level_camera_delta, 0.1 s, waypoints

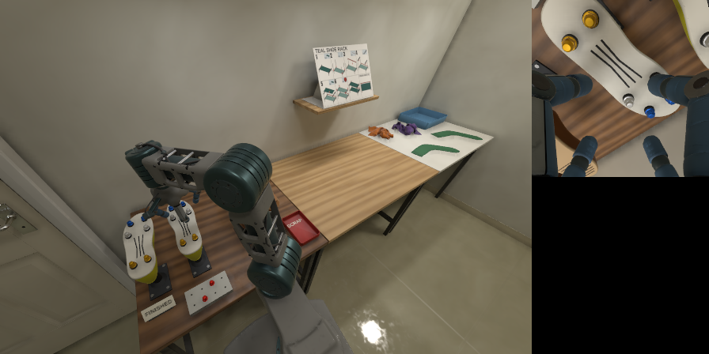R -303 519 460, -5 97 25, -54 -24 81, 85, tips 0 -52 157, 52 0 158, 0 52 158, -52 0 157. Base. Camera 794, 0 64 77, 100 0 0

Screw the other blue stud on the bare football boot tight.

R515491470508484499501t500500500i500500500m500500500r500500500 B500500500
